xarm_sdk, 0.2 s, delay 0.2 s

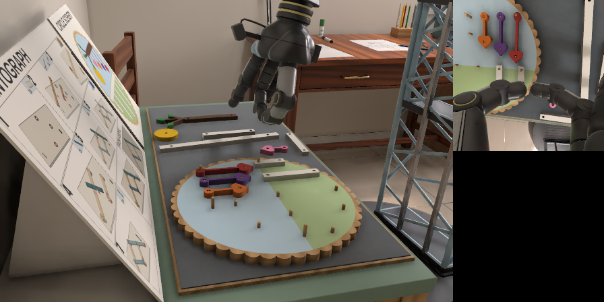R 591 218 862, 27 10 -96, -8 -99 -13, 4, tips 0 -15 158, 30 117 163, 0 13 160, -30 125 157. Camera 882 869 1123, -29 -86 -42, -95 31 2
arm.set_servo_cartesian([590.8, 217.6, 861.5, -172.4, -15.2, -6.4])
arm.set_gripper_position(24)
arm.move_thumb(0.0, -14.9, 157.8)
arm.move_index(30.3, 117.3, 163.3)
arm.move_middle(0.0, 12.7, 160.3)
arm.move_ring(-30.3, 125.0, 156.7)

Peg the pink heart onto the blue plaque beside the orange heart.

arm.set_servo_cartesian([544.0, 171.6, 829.8, -181.9, -1.5, -5.7])
arm.set_gripper_position(23)
arm.move_thumb(0.0, -15.4, 158.0)
arm.move_index(30.3, 120.9, 159.9)
arm.move_middle(0.0, 12.6, 160.4)
arm.move_ring(-30.3, 125.6, 156.3)
